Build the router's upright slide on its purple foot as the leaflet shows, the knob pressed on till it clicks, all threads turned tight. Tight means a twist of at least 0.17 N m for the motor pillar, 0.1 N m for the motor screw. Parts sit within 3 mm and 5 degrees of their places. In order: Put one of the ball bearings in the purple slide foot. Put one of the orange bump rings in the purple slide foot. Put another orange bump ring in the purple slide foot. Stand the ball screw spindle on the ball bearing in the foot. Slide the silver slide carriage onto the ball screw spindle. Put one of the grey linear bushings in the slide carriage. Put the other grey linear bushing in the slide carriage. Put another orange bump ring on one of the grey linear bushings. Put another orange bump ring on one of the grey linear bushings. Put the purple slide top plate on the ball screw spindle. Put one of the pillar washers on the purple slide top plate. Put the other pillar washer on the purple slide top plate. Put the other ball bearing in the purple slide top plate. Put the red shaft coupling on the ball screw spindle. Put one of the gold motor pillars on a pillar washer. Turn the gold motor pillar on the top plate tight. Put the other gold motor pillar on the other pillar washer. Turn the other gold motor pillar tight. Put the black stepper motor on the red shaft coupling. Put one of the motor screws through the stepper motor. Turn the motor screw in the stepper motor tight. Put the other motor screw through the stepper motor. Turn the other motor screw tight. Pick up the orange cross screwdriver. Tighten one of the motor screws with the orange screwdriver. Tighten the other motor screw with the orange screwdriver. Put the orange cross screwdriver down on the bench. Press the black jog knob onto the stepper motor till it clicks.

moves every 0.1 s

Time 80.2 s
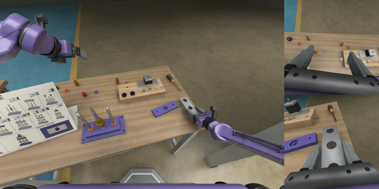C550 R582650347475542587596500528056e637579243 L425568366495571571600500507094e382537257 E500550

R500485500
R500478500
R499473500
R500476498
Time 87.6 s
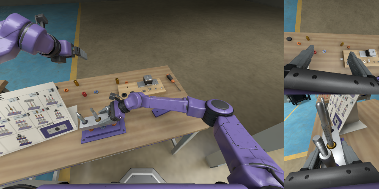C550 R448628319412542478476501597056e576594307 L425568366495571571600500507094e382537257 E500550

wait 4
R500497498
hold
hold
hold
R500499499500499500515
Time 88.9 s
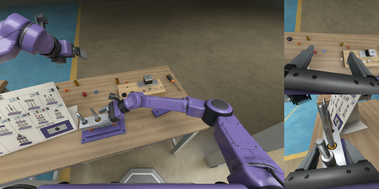C550 R448628319412543477475500597071e576594307 L425568366495571571600500507094e382537257 E500550

R506496502
R511490503
R515480504500501500500
R516469504500502499485
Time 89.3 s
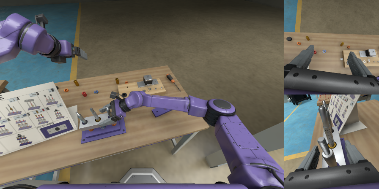C550 R450626319412542477475501597071e578593307 L425568366495571571600500507094e382537257 E500550

R513455504501503498500
R509443504501504497500
R507436509501505496500e509450504
R509437516501506495500e507448502 Le500500500
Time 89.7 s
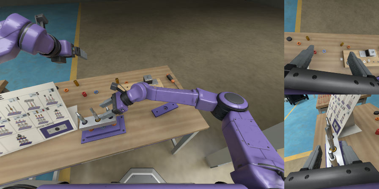C550 R453611321413545481479500598056e582582308 L425568366495571571600500507094e382537257 E500550

R515448530501507494500
R522464542501508494500
R528484554501508494500
R531501561501507494500
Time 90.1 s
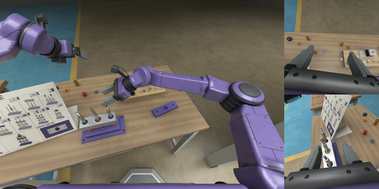C550 R458599329414550487485500599056e584571308 L425568366495571571600500507094e382537257 E500550

R532516563500507494500
R532527562500507495500
R531537559500507495500
R529545555500507495500
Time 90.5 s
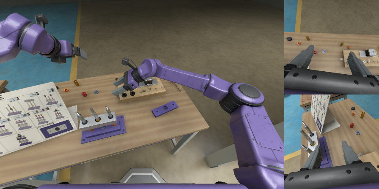C550 R468604350417555494493501600056e585573308 L425568366495571571600500507094e382537257 E500550

R527550552501507494500
R525554549501507494500
R524556546501506494500
R524557544500506495500
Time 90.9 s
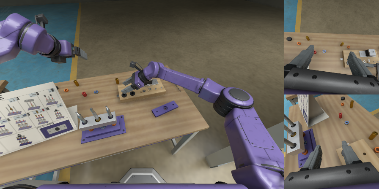C550 R475617363419559499499501600056e582579308 L425568366495571571600500507094e382537257 E500550

R522555540500506495500
R519550534500505496500
R514540525500504497500
R509530517500503498500
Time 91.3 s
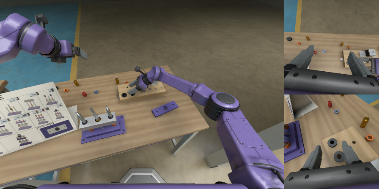C550 R482635376422563503505501600056e575586309 L425568366495571571600500507094e382537257 E500550

R505519510
hold
hold
hold
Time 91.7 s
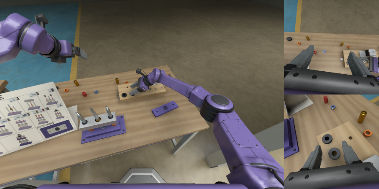C550 R483640378423564504507501600056e573588309 L425568366495571571600500507094e382537257 E500550

hold
R500504500501500499500
R500508501
R500513502
R500515502
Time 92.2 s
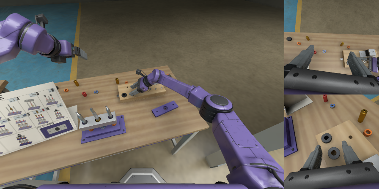C550 R483641379424564505506500600056e572589309 L425568366495571571600500507094e382537257 E500550

R500514502501500500500
R500513500
R501509500
hold
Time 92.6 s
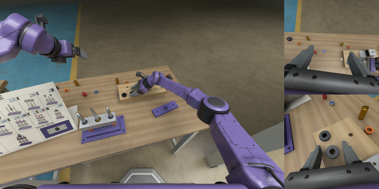C550 R483645379424564505506500600056e571591308 L425568366495571571600500507094e382537257 E500550

hold
R500500500500500500495
R500500500
R500500500500500500495
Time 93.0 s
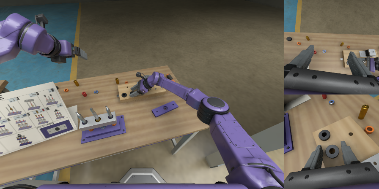C550 R484646379424564505507499600051e571592308 L425568366495571571600500507094e382537257 E500550

R500500500500500500495
R500500500500500500495
R500500500500500500495
R500500500500500500495
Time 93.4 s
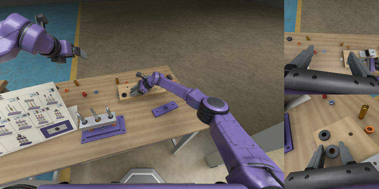C550 R483646379424564505507499600041e571592308 L425568366495571571600500507094e382537257 E500550

R500500500500500500495
R500500500500500500495
hold
hold
R500500500500500500495
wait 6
R500493500
R500486500
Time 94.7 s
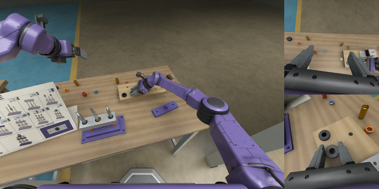C550 R483646379424564505507499600037e571592308 L425568366495571571600500507094e382537257 E500550

R500476500
R500470498
R497467491
R493466482e520477501
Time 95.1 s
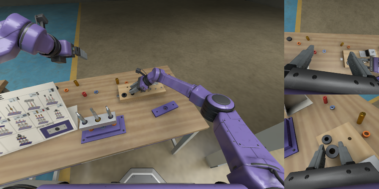C550 R483637378424564506507499600037e574588309 L425568366495571571600500507094e382537257 E500550

R487462470
R483457460
R480453452
R478450448
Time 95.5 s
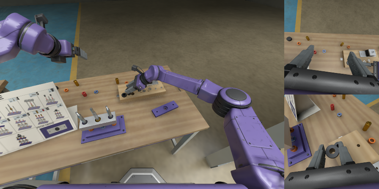C550 R478625367424564506507499600037e581579308 L425568366495571571600500507094e382537257 E500550

R477449446
R477449446
R477450446
R478450447
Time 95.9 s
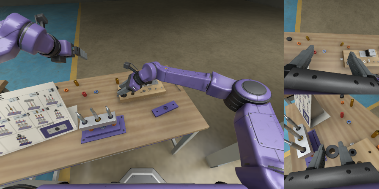C550 R471610351424564506507499600037e586568307 L425568366495571571600500507094e382537257 E500550

R477449447
R477450447
R477451446
R478456447500500500500
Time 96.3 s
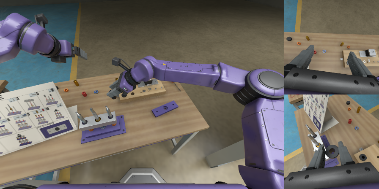C550 R464595336424564506507499600037e586557305 L425568366495571571600500507094e382537257 E500550

R480469452
R484484460
R489500472e493485497
R493510483
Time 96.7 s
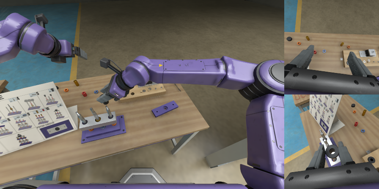C550 R459590324424564506507499600037e584549303 L425568366495571571600500507094e382537257 E500550

R497512492
hold
hold
hold
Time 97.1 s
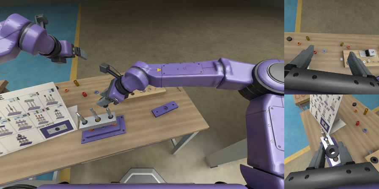C550 R459592322424564506507499600037e583549303 L425568366495571571600500507094e382537257 E500550

hold
R501507500
R502514501
R502520500
R502521500
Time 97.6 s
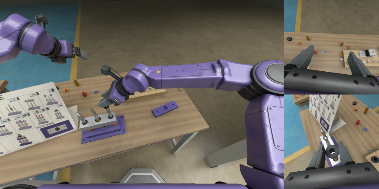C550 R459596323424564506507499600037e583550304 L425568366495571571600500507094e382537257 E500550

R501518500
R501515500
R500513500
R500516499
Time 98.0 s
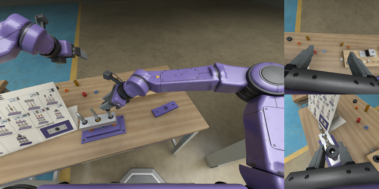C550 R459601323424564506507499600037e583552305 L425568366495571571600500507094e382537257 E500550

R500525499
R500534500
R500538500
R501538500
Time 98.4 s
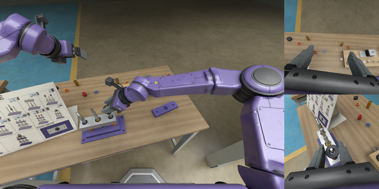C550 R459609323424564506507499600037e582555306 L425568366495571571600500507094e382537257 E500550

R501530500
R501522500
R501515500
R501511500
